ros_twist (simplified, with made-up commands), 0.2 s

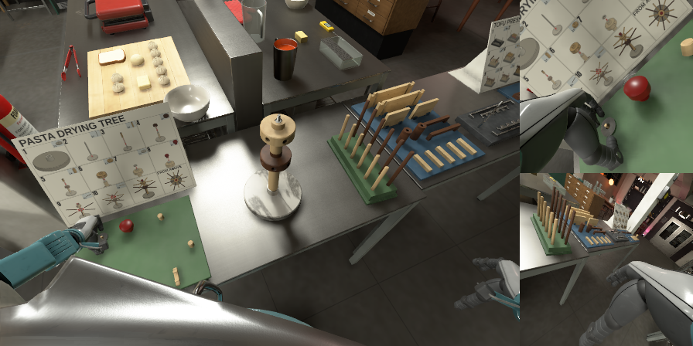R 329 -378 194, 9 15 -98, 87 -50 0, 96, tips 15 -12 123, 21 106 124, 4 106 125. L 245 570 8, 0 1 -100, -81 -59 -1, 26, tips 16 -19 106, 16 -75 107, 6 -44 75. Base. Camera 89 19 768, 56 16 -81, 27 -96 0

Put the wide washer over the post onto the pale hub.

right_twist: {linear: {x: 0.000, y: 0.000, z: 0.000}, angular: {x: 0.00, y: 0.00, z: 0.00}}
right_gripper: {position: 0.096}
right_thumb: {thumb_x: 0.000, thumb_y: 0.000, thumb_z: 0.000}
right_index: {index_x: 0.000, index_y: 0.000, index_z: 0.000}
right_middle: {middle_x: 0.000, middle_y: 0.000, middle_z: 0.000}
left_twist: {linear: {x: 0.000, y: 0.000, z: 0.000}, angular: {x: 0.00, y: 0.00, z: 0.00}}
left_gripper: {position: 0.019}
left_thumb: {thumb_x: 0.002, thumb_y: -0.013, thumb_z: 0.000}
left_index: {index_x: 0.000, index_y: 0.011, index_z: 0.001}
left_middle: {middle_x: 0.000, middle_y: 0.000, middle_z: 0.000}
cmd_vel: {linear: {x: 0.000, y: 0.000}, angular: {z: 0.00}}
